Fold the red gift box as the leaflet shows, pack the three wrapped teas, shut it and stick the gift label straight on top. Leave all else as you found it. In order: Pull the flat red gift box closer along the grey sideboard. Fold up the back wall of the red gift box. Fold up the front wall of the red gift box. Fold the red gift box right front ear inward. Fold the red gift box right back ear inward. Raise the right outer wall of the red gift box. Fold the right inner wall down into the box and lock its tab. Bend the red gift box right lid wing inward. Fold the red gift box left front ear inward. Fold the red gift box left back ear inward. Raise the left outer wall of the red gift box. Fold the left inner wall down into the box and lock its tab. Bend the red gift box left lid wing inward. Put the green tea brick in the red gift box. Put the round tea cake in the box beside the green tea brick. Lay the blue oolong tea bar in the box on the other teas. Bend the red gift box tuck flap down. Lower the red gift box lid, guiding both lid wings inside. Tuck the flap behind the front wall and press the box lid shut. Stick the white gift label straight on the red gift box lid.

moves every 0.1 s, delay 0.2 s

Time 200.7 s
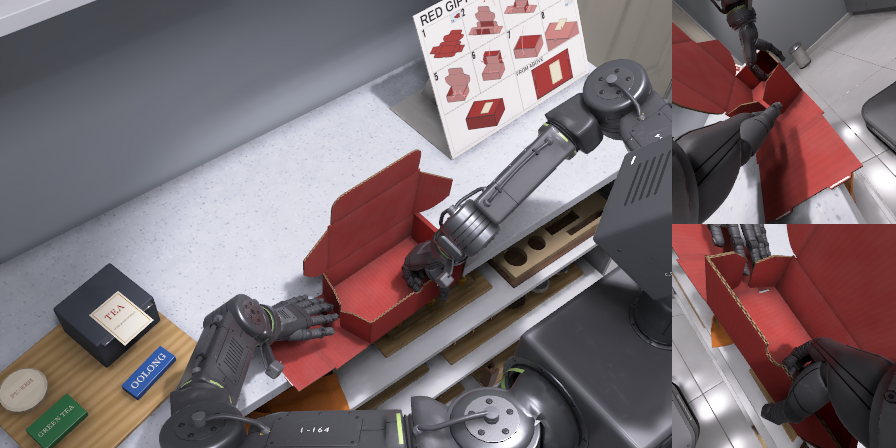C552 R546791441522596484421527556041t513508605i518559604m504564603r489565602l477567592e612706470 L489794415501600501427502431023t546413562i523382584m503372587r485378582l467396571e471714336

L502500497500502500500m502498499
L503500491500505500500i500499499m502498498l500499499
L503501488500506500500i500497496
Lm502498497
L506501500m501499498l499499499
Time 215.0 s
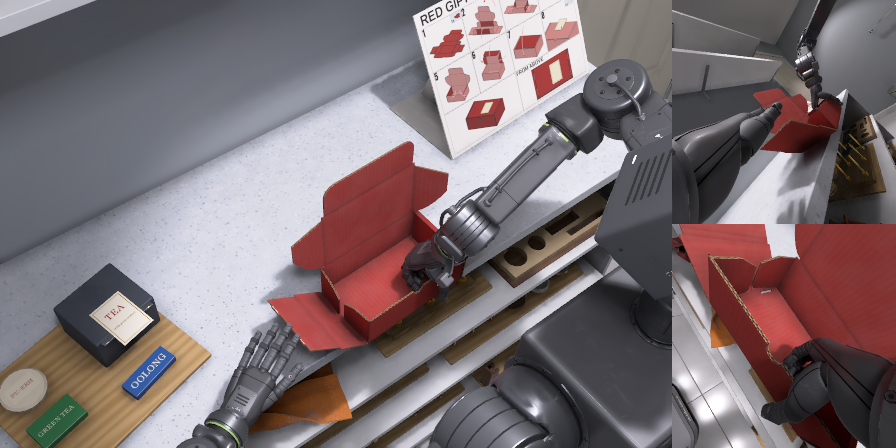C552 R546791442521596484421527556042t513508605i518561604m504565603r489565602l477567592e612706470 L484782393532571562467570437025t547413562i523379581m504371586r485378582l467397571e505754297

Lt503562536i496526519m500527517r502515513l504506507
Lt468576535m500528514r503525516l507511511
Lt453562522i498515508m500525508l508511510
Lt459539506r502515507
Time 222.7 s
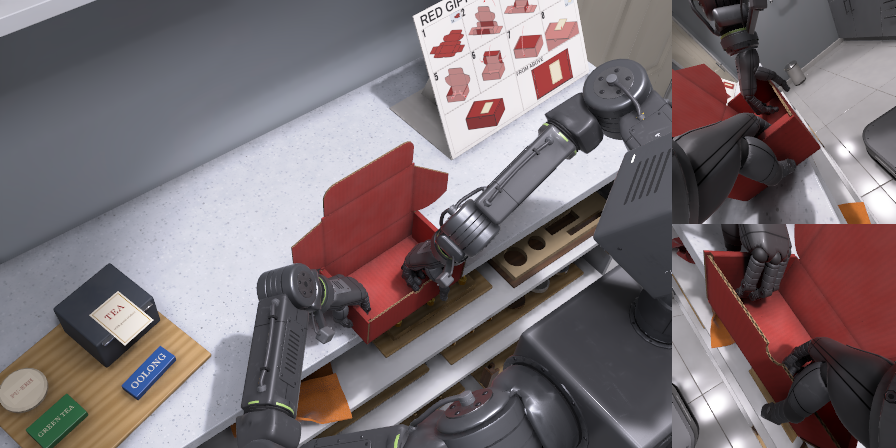C552 R546791442521596484421527556042t513508605i518560604m504564603r489565602l477567592e612706470 L513790425515599493422508438004t513467603i518451605m503450603r490449601l477449592e486748342

L500501500488502485500t505477489l500501500
L500505500491501490500e498493515
L499510500t508474488i503517493r500502500l499501500e499496510
L499514500e499497508
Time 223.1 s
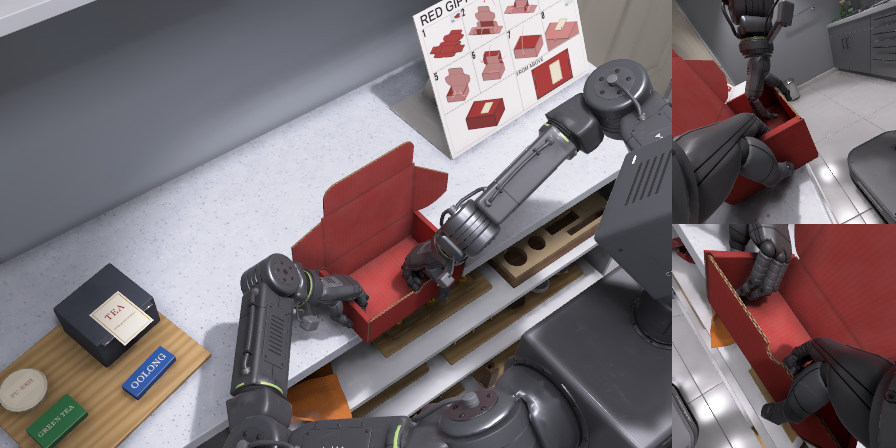C552 R546791441521596484421526556043t513508605i518561604m504565603r489565602l477567592e612706470 L514789425530594482422513439004t509469603i513452604m504451603r490450601l477450592e485745348

L499516500t507473487i503514495m500504499l501502500e501500506
Rt500502500i500508501m500504502r500505500l500505500
Li503514494r500502499
Rt499500500i500509501
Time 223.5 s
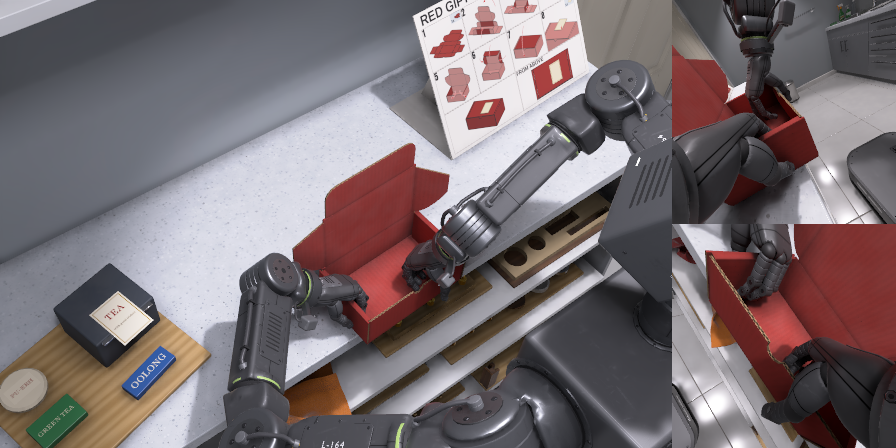C552 R546791441521596484421526556043t513509605i518562604m504566603r489566602l477568592e612706470 L514790425529594483421513440004t510468604i516452605m504451604r489451601l477451592e483742348

Ri500510502m500505503
Rt500499500i500512502r500502500
Ri500514501m499506503r500502500
Ri500515501m499507503
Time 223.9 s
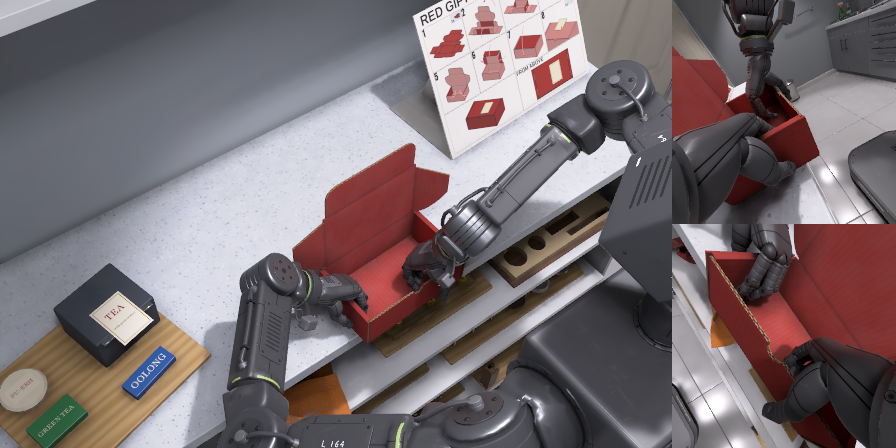C552 R546790441521596484421526556043t513509605i518562605m504566604r489570602l477572592e612706470 L514790425528594484421513440004t511469604i519452605m504452604r489452601l477452592e483742348

Ri500517500m499508502 Lt505475488i497513494l500502499
Ri500518500 Lt504481492i498510496m500502499r501500500
Ri500519500m500509503 Lt503484494i498508497m500501500l500501500
Ri501520499 L500514499t503487495i500507497m500500501
Ri501521499 L500515499t503488496i500506498r500499501e503502505
Ri501521498m499509502 L500516499t503490497i500505498m500499500e502500506
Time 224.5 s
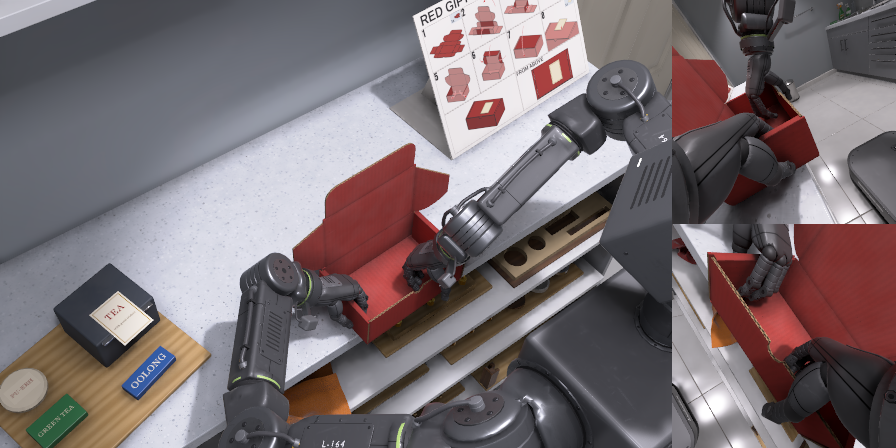C552 R547790441521597484421526556045t513509605i517565605m503568605r489571602l477572592e612706470 L514790425529594483421513440005t511469604i517452605m504451604r490451601l477452592e483742349

Ri501521498m499510502 L499517499t503490497e501499506
L499518498t503491498i500504499
L499519498r500501500
Ri501518499m499510502 Li500503499
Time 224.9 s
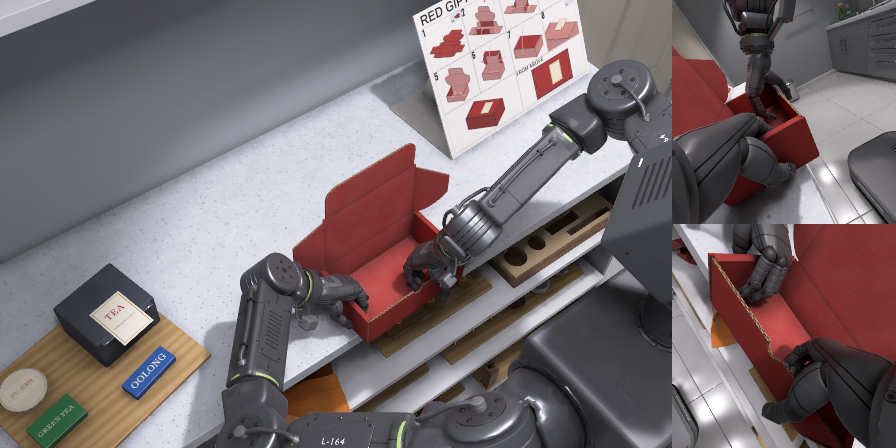C552 R547790441521597485421526556048t513509605i517570605m503569605r489571602l477572592e612705470 L514790425529594484421513440006t511470604i517452605m504450604r490450602l477452592e482741349

Rm499510501 Lt502491498
Ri502514499
Ri502512499
Ri502511499 Lt502492497
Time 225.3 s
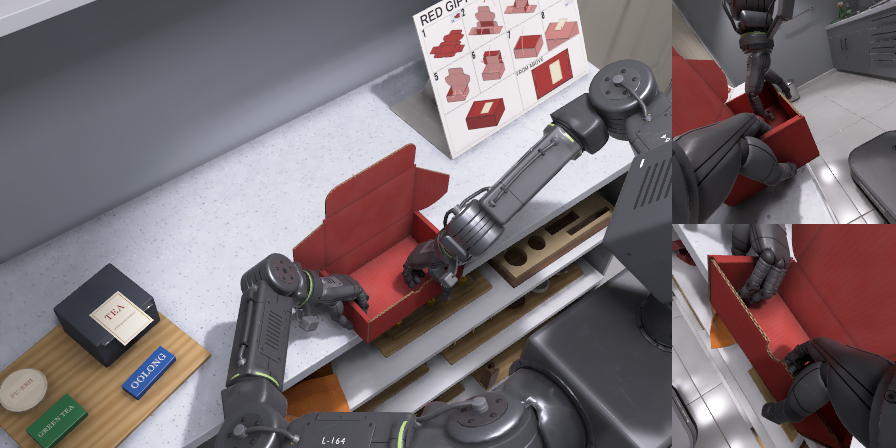C552 R547790441520597485421525556052t513509605i517575605m503572606r489571602l477572592e613705470 L514790425528595484421513440007t511471605i518452605m504450604r490451602l476453592e482740349

Ri502510499m500507500
Ri502509499m500506500 L499516498t501495499i500502500
Ri502508499 L499512498t500499500i500501500l501500500
Ri502508499m500504500 L499507498t500501500i500499500m500499500r500499500l500499500
Ri502508499 L499503498t500501500i500498500m500498500r500498500l500498500
Ri502507500 L499498499t500502500i500497500m500497500r500497500l500497500
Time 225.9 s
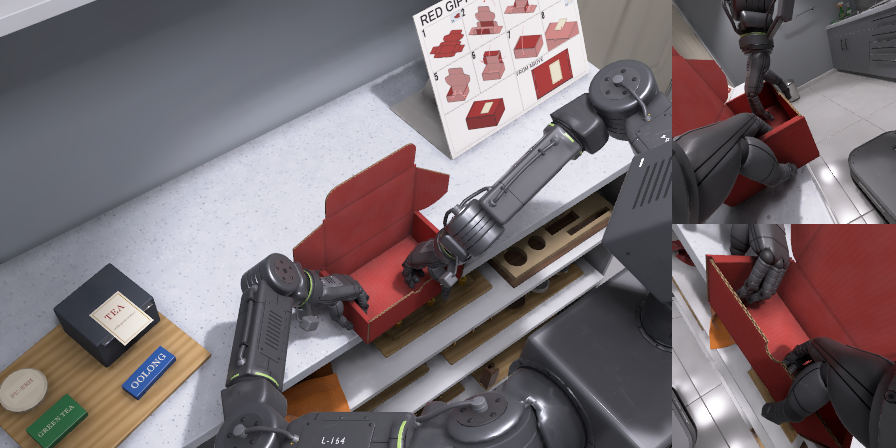C552 R547790442520597485421525556051t513509605i518573605m503572605r489571602l477572592e613705470 L514790425529594483422513439008t511472605i518452605m504450604r490451602l476452592e482740349

Rm500504501 L498495499t500502500i500497500m500496500r500496500l501496500e498495503
L499493500t501507500i500493500m500493501r500492500l501491500e497493503
Ri501508500 L499495500m500495501l500491500
Rm500505501 L500491500501498500500t501504500i500495500l500493500
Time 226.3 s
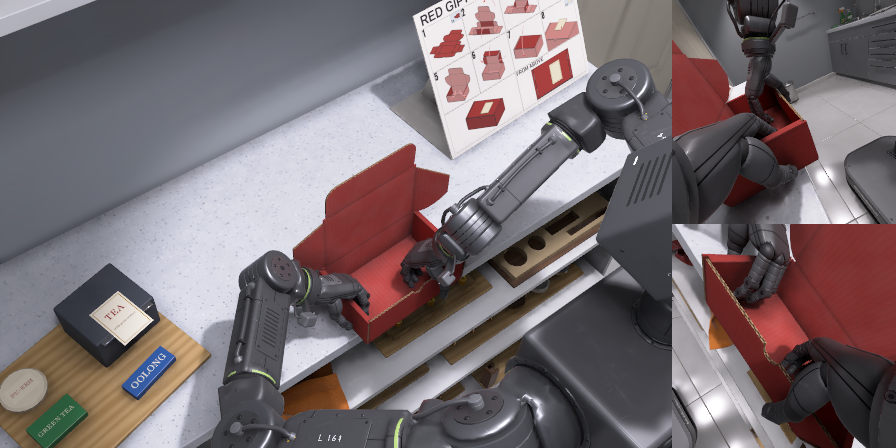C552 R546790442520597485421525556049t513508605i518570605m503570605r489571602l477572592e613705470 L514788425532593480422513439016t511475605i518448605m504445604r490446602l476447592e481739349

Rm500505501 L500479499506495505500
Rt499501500 L499466498511491509500t501500500
L499458497514489512500
Ri501509500 L494460494516486510500
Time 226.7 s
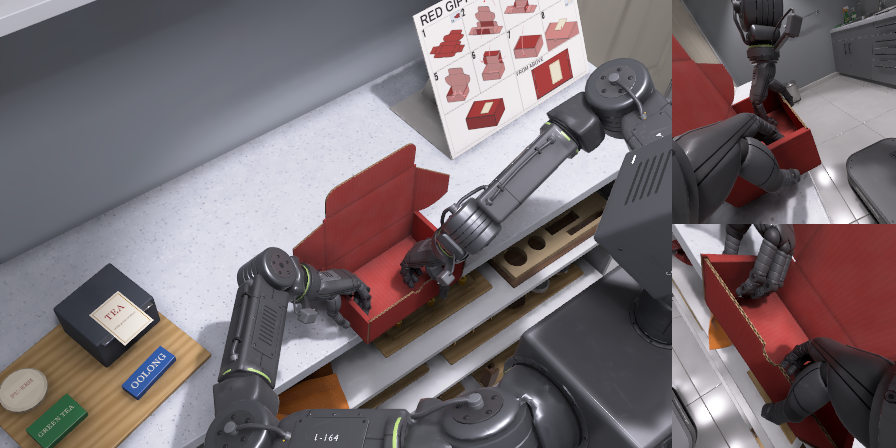C552 R546790442520597485421525556049t513508605i518570605m503570605r489571602l477572592e613705470 L513783425529595485425513436024t512479605i518443605m504443605r490442602l476441592e479736345

L484469489517482506500
Rt500501500 L474479482518479502500
L467487477519476499500
L464490475519476497500
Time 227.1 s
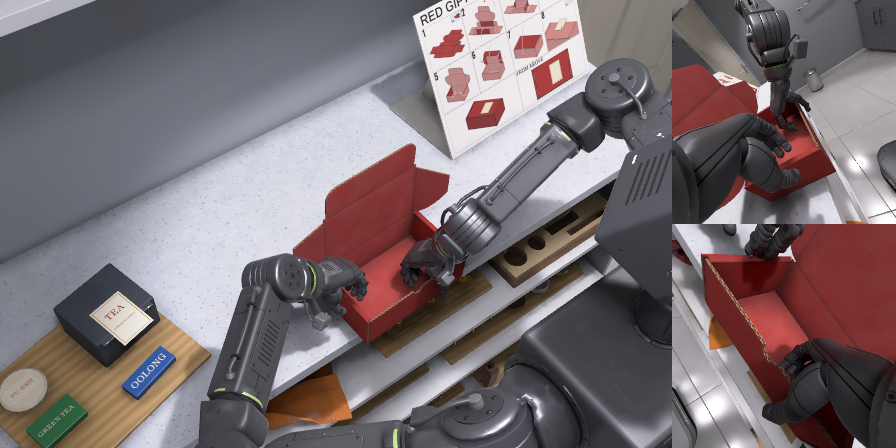C552 R546790442520597485421525556049t512508604i518570605m503570605r489571602l477572592e613705470 L509772422520598507436519425024t513479605i518443605m504443605r490442602l476441592e475730330

Rt500501500 L464493475520475496500
Ri501509501 L469494478517479497500
L479497486511486498500
hold
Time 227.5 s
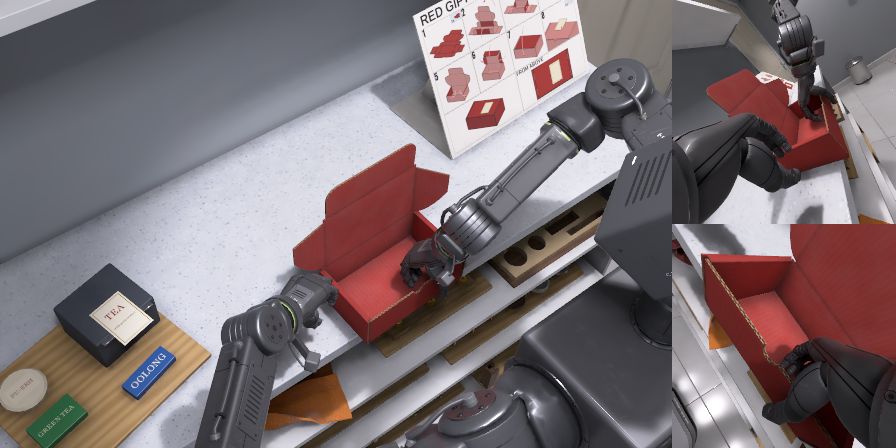C552 R546790442520597485421525556049t512509604i518570605m503570605r489571602l477572592e613705470 L498768415518593533458538417024t513479605i518443605m504443605r490442602l476441592e477723310

Ri501509500m501504501
Rm501503501 L499501501500499500500
hold
Rt501501500m500503501
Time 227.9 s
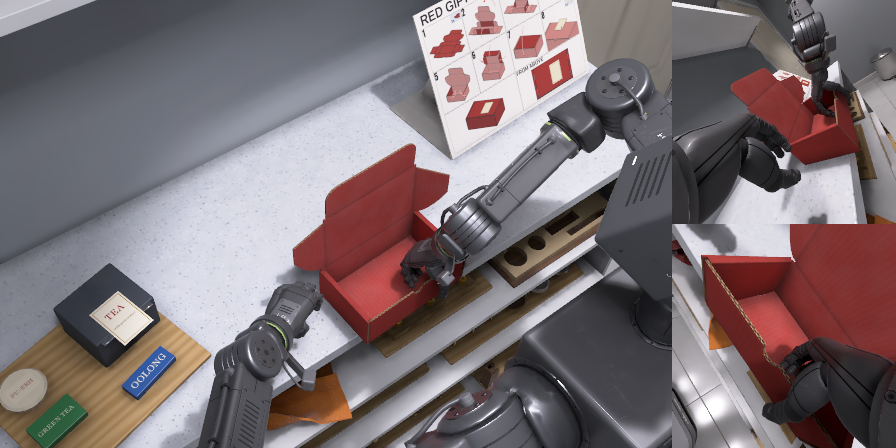C552 R546790442520597485421525556049t512509604i518569606m504571605r489571602l477572592e613705470 L495768414516591539464542417024t513479605i518443605m504443605r490442602l476441592e478722307

hold
L499501502
Rm500502501 L486503512504496499500e500507507
Ri501510499 L469505525508492498500e501517514
L456507537512487496500e503527520
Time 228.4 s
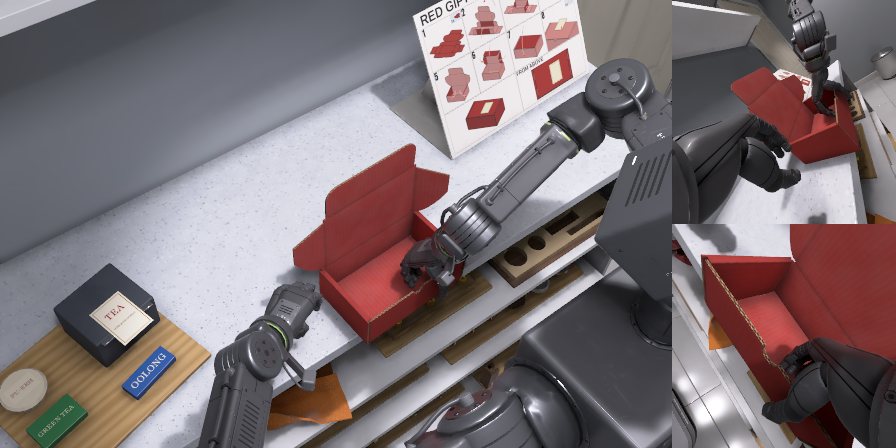C552 R546790442520597485421525556048t513509604i518569606m503571605r489571602l477572592e613705470 L495768414516591539464542417024t513479605i518443605m504443605r490442602l476441592e478722307

L454507543514485496500
L470508546517481496500
Rt499500500 L491508546519478497500
L514506538518478497500
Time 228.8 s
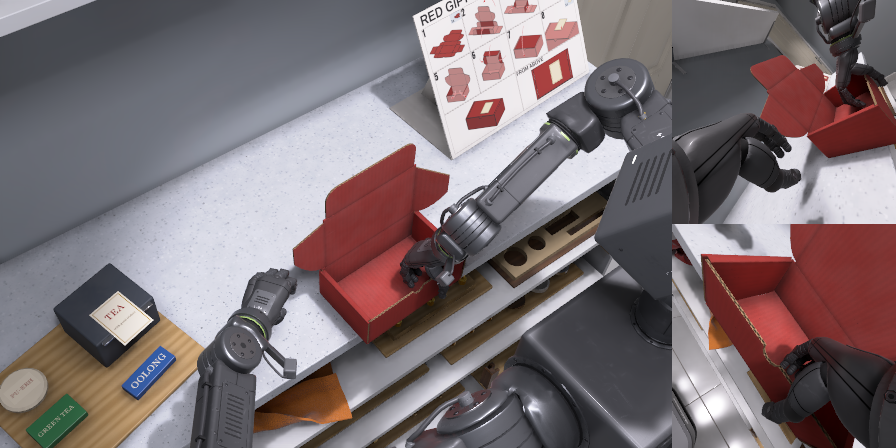C552 R546790442520597485421525556048t513509604i518569605m503570605r489571602l477572592e613705470 L482769425514584552477554419024t513479605i518443605m504443605r490442602l476441592e479732314

L527504527515481498500
L533502508510485499500
L533500492505487500500
L533500483502487500500
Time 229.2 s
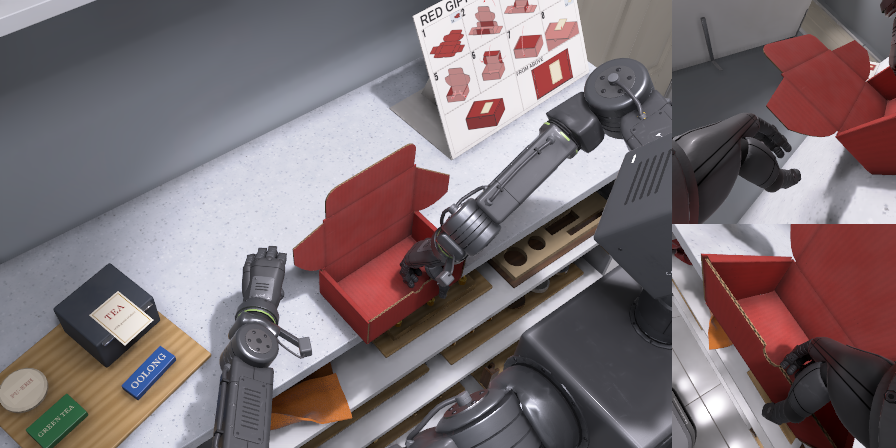C552 R546790442520597485421525556049t512509604i518569605m503570605r489571602l477572592e612705470 L485771437503573568496568427024t513479605i518443605m504443605r490442602l476441592e481738319

Ri501511500 L535501482500486500500i500499500
Rm500502501 L538502489499485500500
L538501495499485501500
L530501499499489501500
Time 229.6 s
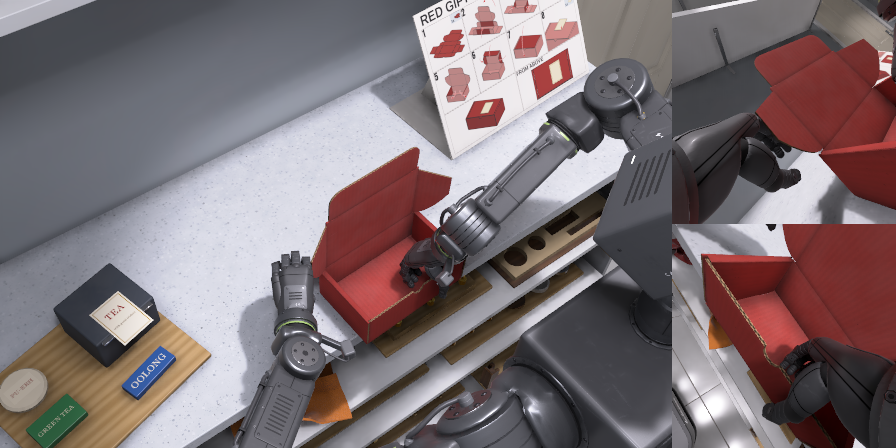C552 R546790442520597485421525556049t512509604i517569605m503570605r489571602l477572592e612705470 L495771433493570571507571430024t513479605i517443605m504443605r490442602l476441592e479735318

Ri502511500m500501502
hold
Rt501501500 L503500500
L497500497i501500500
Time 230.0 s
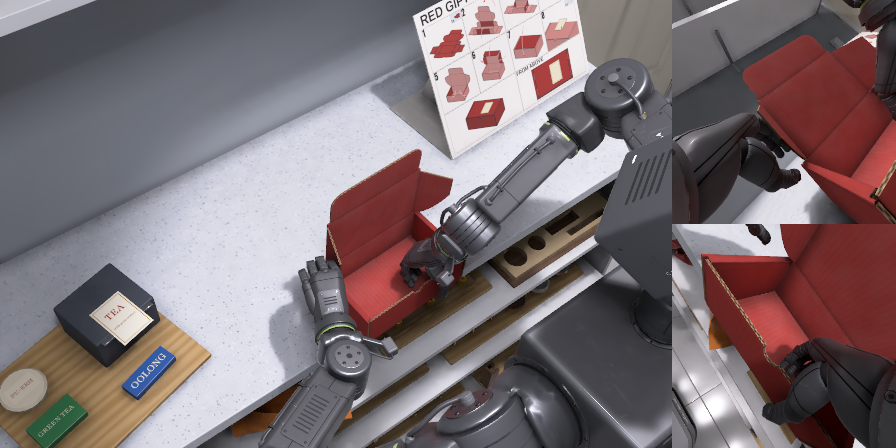C552 R546790442520597485421525556049t512509604i518569605m503570605r489571602l477572592e612705470 L503771432484571569515571431024t513479605i517442605m504443605r490442602l476441592e481738321

L489500492
Rm500501502 L483500485500500500500
L480500479
L481500471
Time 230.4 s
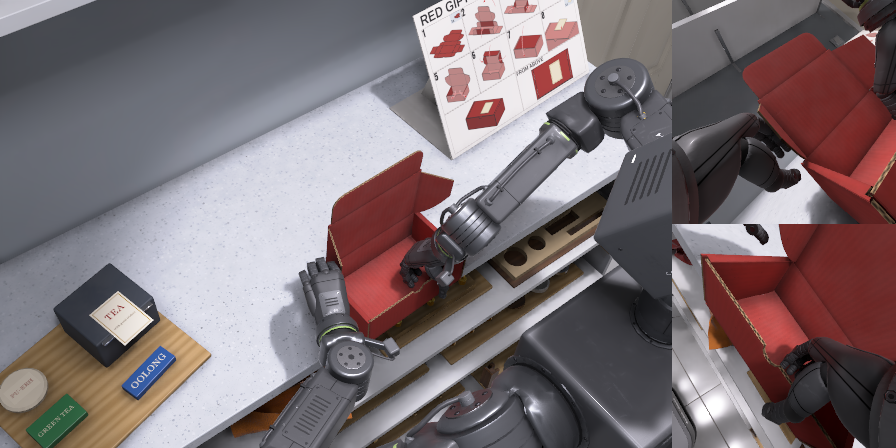C552 R546790442520597485421525556048t513509604i518569605m504570605r489571602l477572592e612705470 L501771431484571569515571431024t513479605i518442605m504443605r490442602l476441592e480736318

L483500465
Rt499500501 L489500471
Ri501512501
Ri501512500
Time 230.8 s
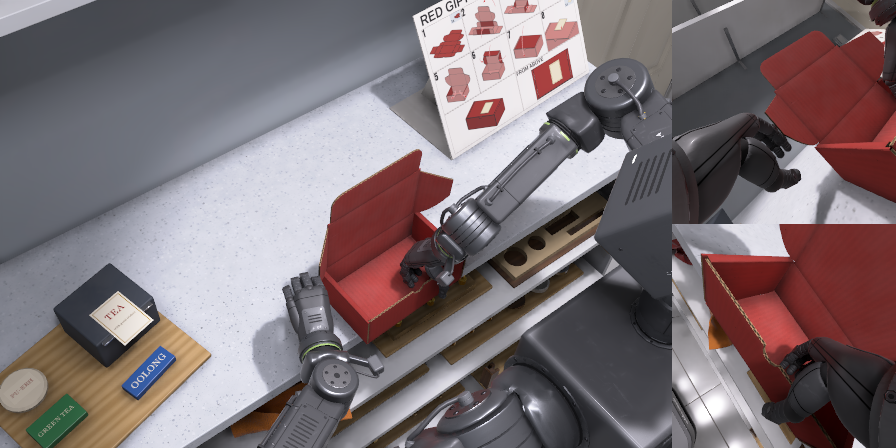C552 R546790442520597485421525556048t513509604i518569605m504570605r489571602l477572592e612705470 L495771421484571569515571431024t513479605i518442605m504443605r490442602l476441592e480729309

Rt500501500
Rm500500501
hold
Rm500500501
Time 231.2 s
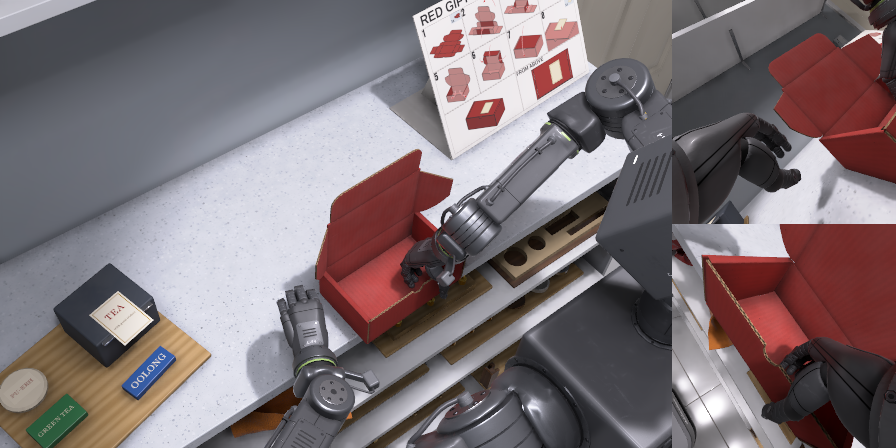C552 R546790442520597485421525556049t512508605i518569606m503570606r489571602l477572592e613705470 L494771418484571569515571431024t513479605i518442605m504443605r490442602l476441592e480729308

hold
Rt500502500
L499501501
Rt500502499
Rt500501499m500499500
Ri502513498 L500500500
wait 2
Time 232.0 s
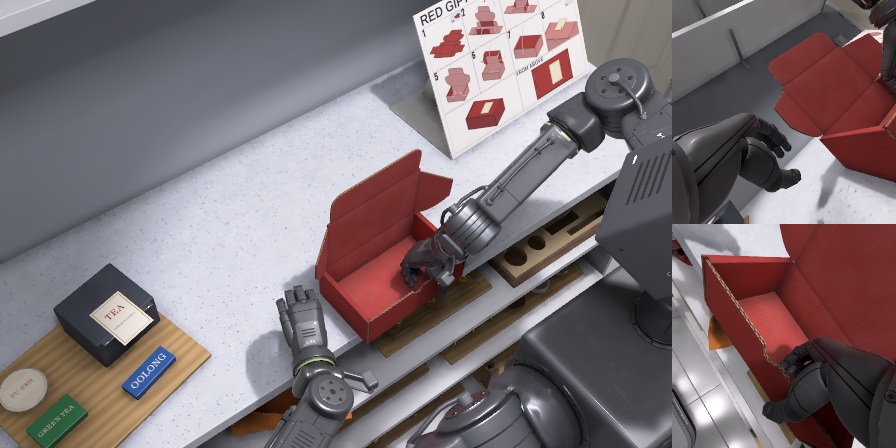C552 R546790442520597485421525556047t513510604i518569606m503570606r489571602l477572592e613705470 L494771419484571569515571431024t513479605i518442605m504443605r490442602l476441592e480729308

R500507504 L500499500499510500500t500505500i500495500m500495500r499495500l500495500
R496505509499501497500 L499499499499519500500t500511500i500490500m500489500r499490500l501491500
R491504515t500500501 L498499498498525500500t500515500i500485500m500485500r500487500l500485499
R488504520499502498500i501514500 L497501497498525500500t500516500i500485500m500484500r500486500l500485498
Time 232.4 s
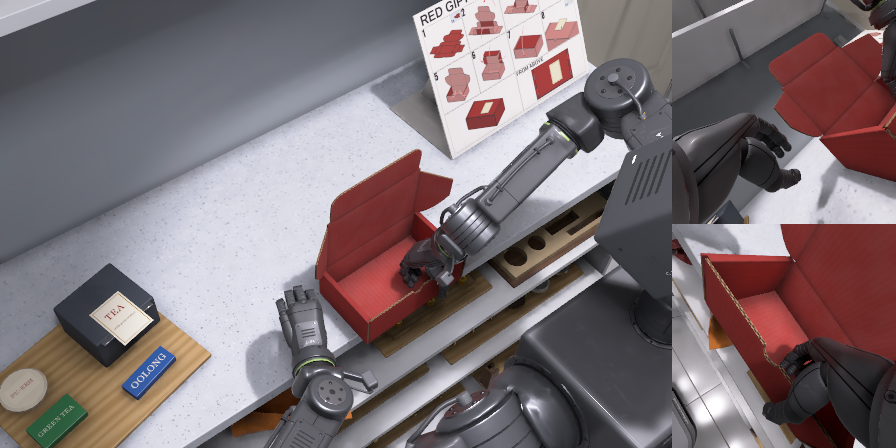C552 R546790442521597485421526556047t513509604i518569604m504569605r489571602l477572592e612705470 L494771419487571569512571430029t513481605i518440605m504440605r490439602l476438592e480727307

R486504522499502499500m500502501 L496502498497524500500r500489500
R486505523499502499500i500512500 L496503498496524501500
R486505524499503498500i499510500e489499497 L496502498496524501500
R484505526499503498500i499509500m500501500 L497501498497526500500
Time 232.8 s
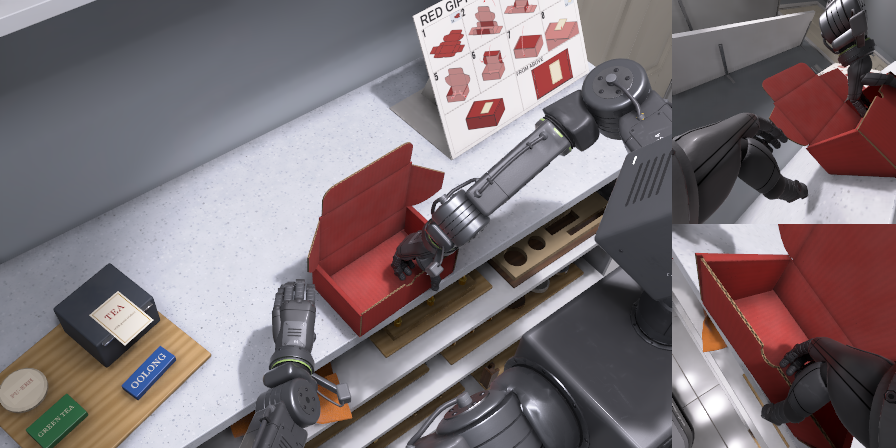C552 R541790448521597484422526557051t513508605i519573605m504569606r489571602l477572592e611705470 L494771418506571570492570429062t513498605i518423605m503423605r489423602l476422590e479723306

R483505527499503498500t499503500i499508500 L498501497496528500500
R488497521i499507500 L500500498488522503500
R496486511i499507500 L502498499478511507500
R502470503i499506500m500500499 L498493500474497509500
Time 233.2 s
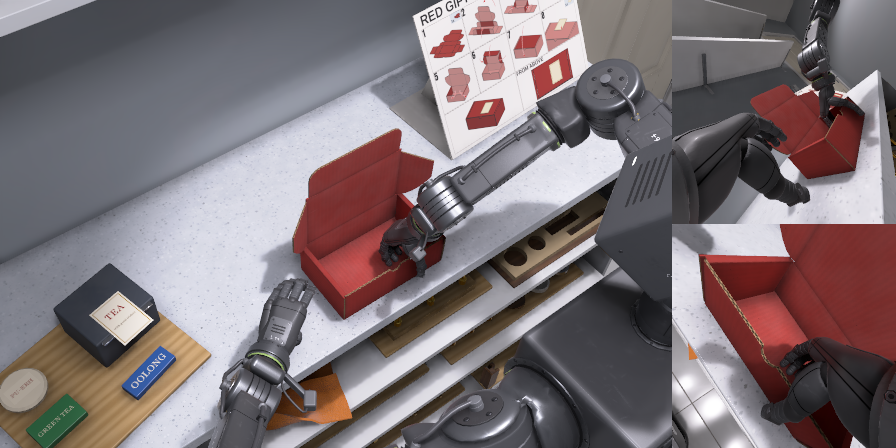C552 R535790455520596483424526560051t513508605i518573605m504570606r489571602l477572592e607704469 L493771417524573563472568432064t513499605i518423605m504422605r489422602l476421590e474716312

R505455497t500500499i499497500 L491488498476487509500
R509446497501499501500t500499500i500492500e515466503 L479485492484478506500
R514444499502498504500i500491500e522465503 L468485488491472502500
R528454508505494509500 L459486485496467499500
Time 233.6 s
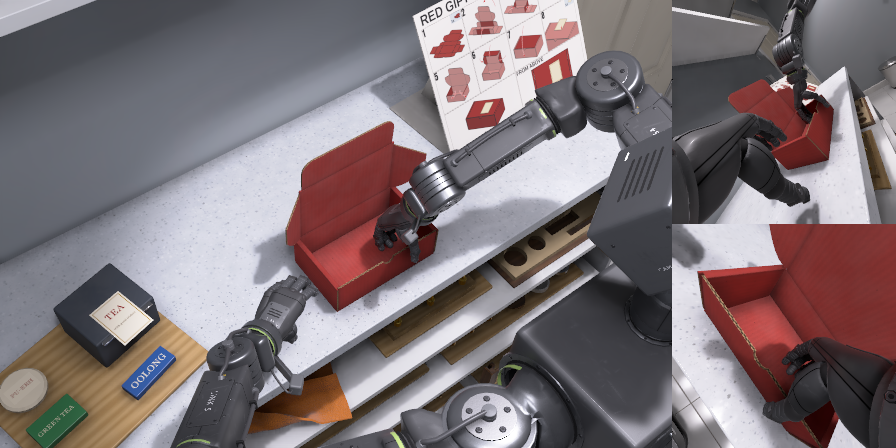C552 R535780457521596482425528560051t512510604i517577606m504570605r489571602l477572592e610698470 L491770416517589542468545417064t513499605i518423605m503422605r489422602l476421590e472703314

R545468517508489516500 L456487485498466498500
R559480523511485521500 L456486486499465498500
R567486526512483524500 L457486486499465498500
R569488526512483525500 L456487485498465498500e507505481
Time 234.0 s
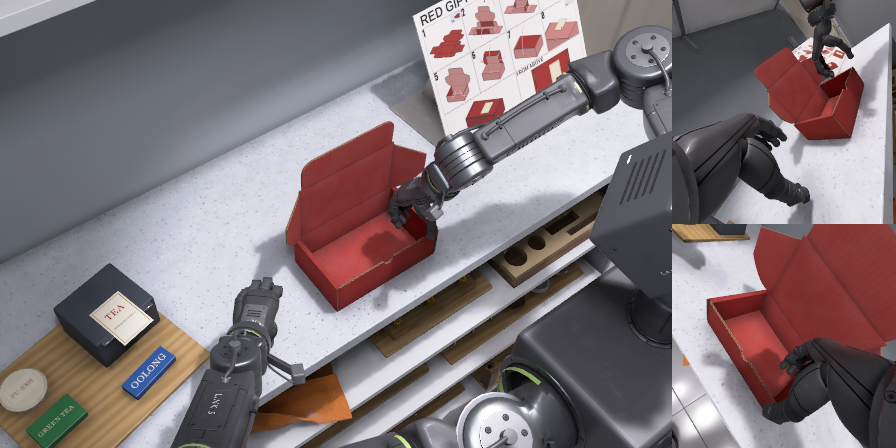C552 R544766460511599490418515555049t512509605i517570606m504570605r489571602l477572592e631691472 L477766411503591540500540408064t513499605i518423605m503422605r489422602l476421590e474698307

R569490525512483525500 L452489483497466498500e506508484
R568491525513482525500 L446493481494468497500
R567492525512482524500 L442496480492470496500
R551493520510487519500e557511462 L438501479489474494500e498503503
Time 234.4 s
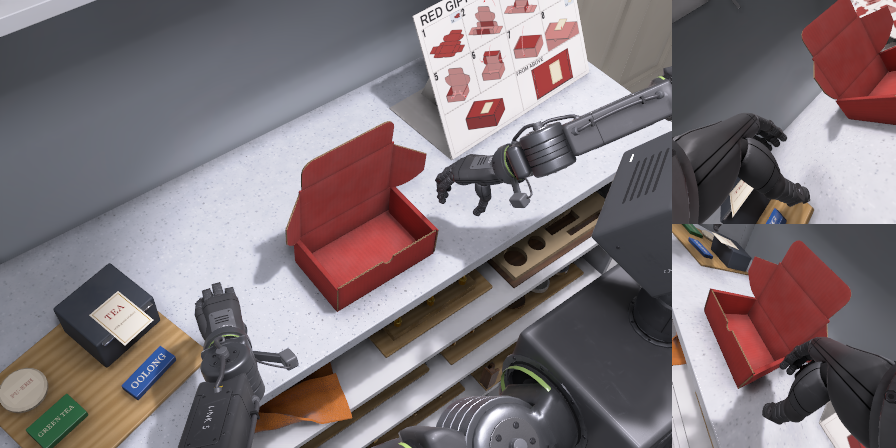C552 R564762469484599502409484539048t512509605i517570606m504570605r489571602l477572592e667698464 L462762407491592537536538415064t513499605i518423605m503422605r489422602l476421590e477700301

R530495513 L438506479486479493500e496504509
Re511500492 L437511478484483491500e494503514
L436513478484485491500
L436513479484485491500
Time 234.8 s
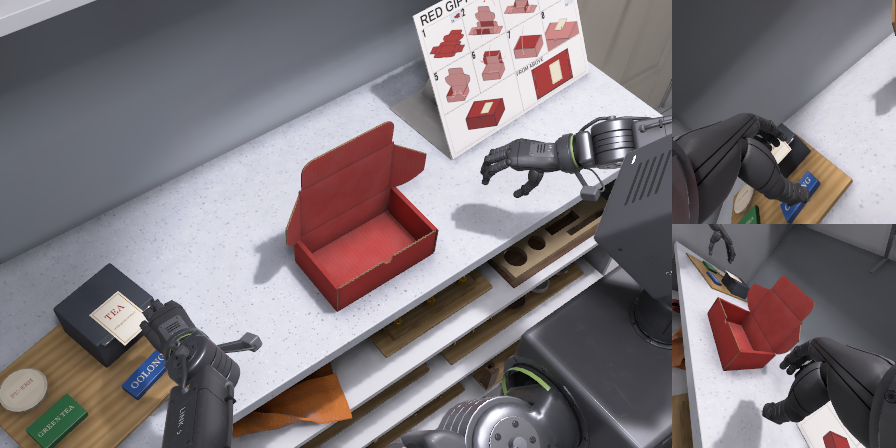C552 R579760476464593509410463523048t512509605i517570606m504570605r489571602l477572592e683700453 L443762399488597522561525425064t513499605i518423605m503422605r489422602l476421590e476701303

L438512479485486491500
Re499500502 L454508484488489493500e491499528
L474504491
hold
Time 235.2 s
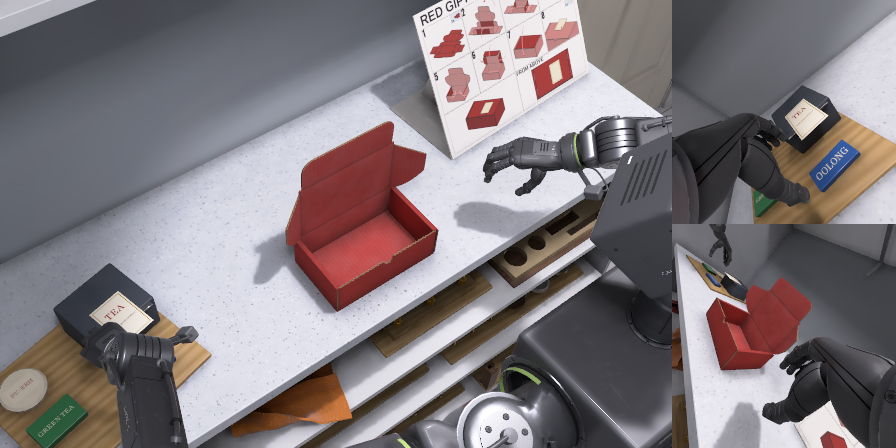C552 R579760476464593509410463523048t512509605i517570606m504570605r489571602l477572592e684700453 L422767392497600504574504433064t513499605i518423605m504422605r489422602l476421590e473699312

hold
hold
hold
hold
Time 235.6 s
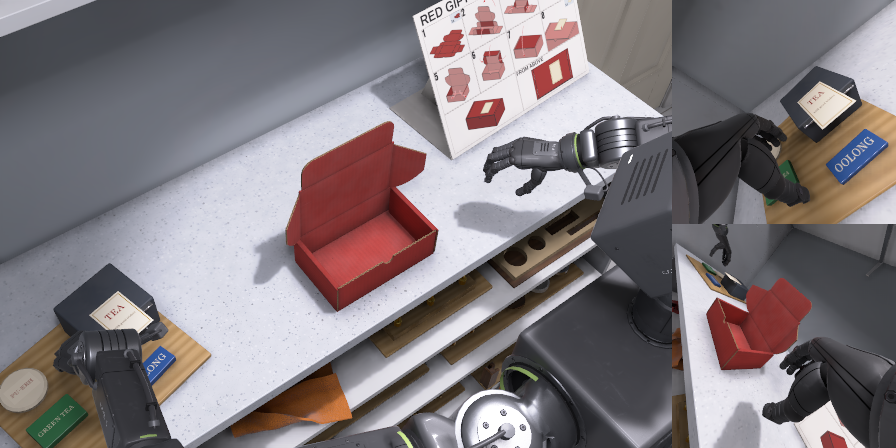C552 R579760476464593509410463523048t512509605i517570606m504570605r489571602l477572592e684700453 L418768390500600500577500436064t513499605i518423605m504422605r489422602l476421590e472700314

hold
R502499499 L501499499
hold
hold
hold
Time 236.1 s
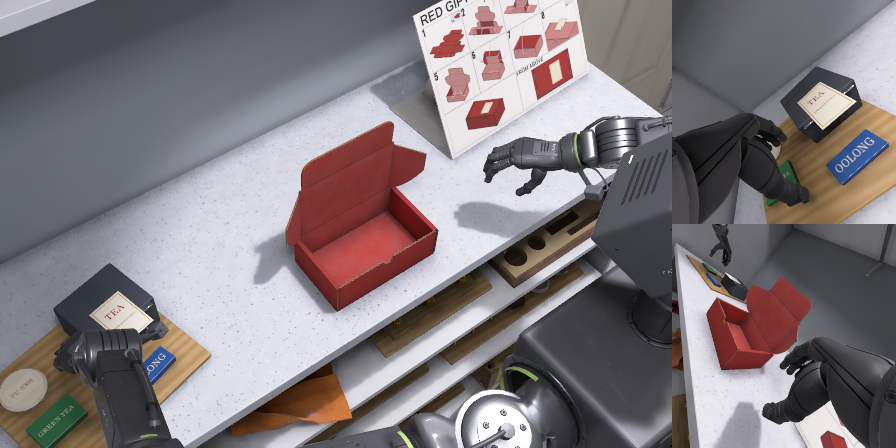C552 R579760476464593509410463523048t512509605i517570606m504570605r489571602l477572592e684700453 L418768390500600500577500436064t513499605i518423605m504422605r489422602l476421590e472700314

hold
L501499499 B500503500
B502513500
B503528499
B505542498
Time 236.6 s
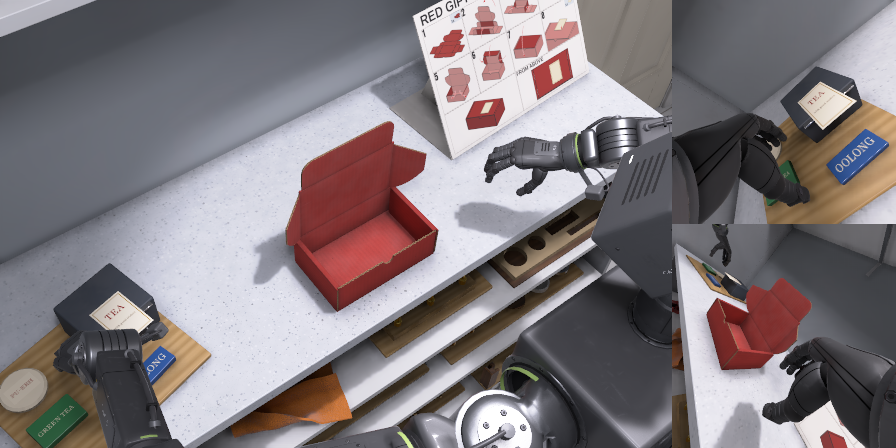C552 R579760476464593509410463523048t512509605i517570606m504570605r489571602l477572592e682700452 L418768390499600499577500436064t513499605i518423605m504422605r489422602l476421590e471700313

B505547498
R496499496 B505543499
B504530499
R506501502500500501500
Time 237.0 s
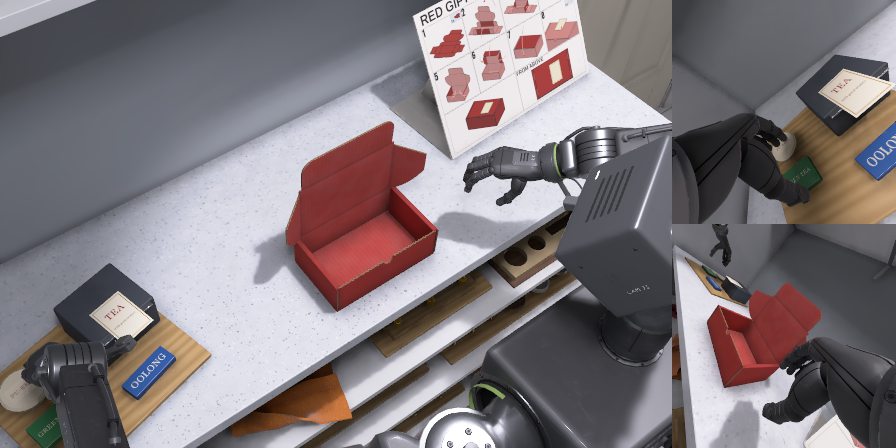C552 R564760467464593509410463523048t512509605i517570606m504570605r489571602l477572592e667700443 L402768382500600500577500436064t513499605i518423605m503422605r489422602l476421590e455700305

hold
hold
L503498500
hold
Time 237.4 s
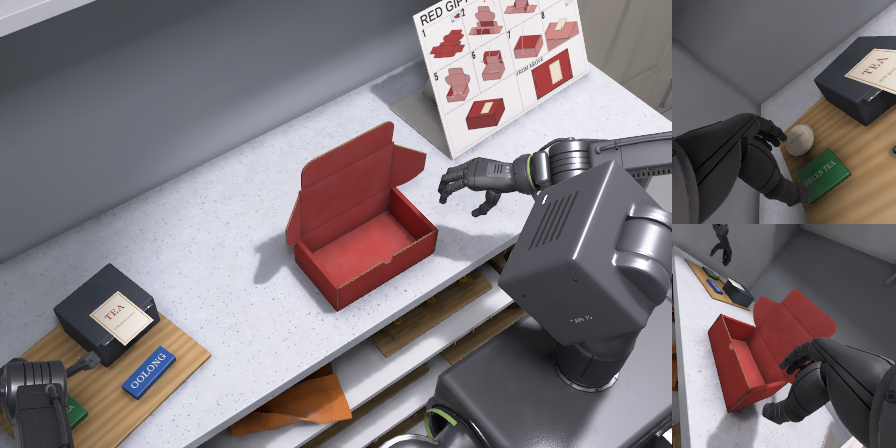C552 R560760465464593509410463524048t512509605i517570606m504570605r489571602l477572592e665701441 L399768380499600500576500435064t513499605i518423605m504422605r489422602l476421590e452700303

hold
hold
hold
hold
